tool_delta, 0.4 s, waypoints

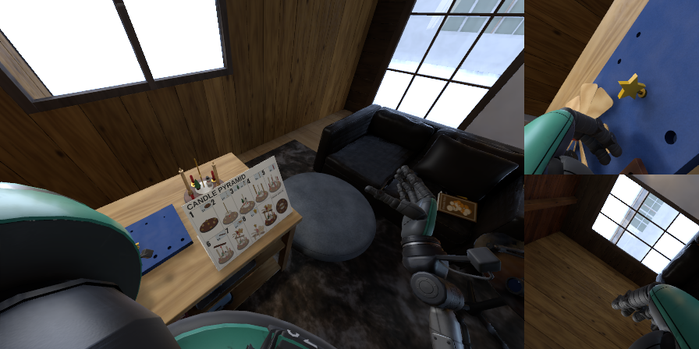R 303 300 295, -46 -16 87, 89 -10 45, 96, tips 15 -12 123, 21 106 124, 4 106 125, -13 107 122, -28 104 102. L -506 666 200, -25 95 -20, 63 0 -78, 36, tips 15 -21 124, 24 -72 125, 6 -72 125, -10 -40 66, -22 -39 60. Base. Head 22 43. Camera 735, 0 69 73, 100 0 0

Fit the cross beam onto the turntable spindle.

R500500500 L502501521499501499499t500499500i500501500m500501500r501500500l500501500
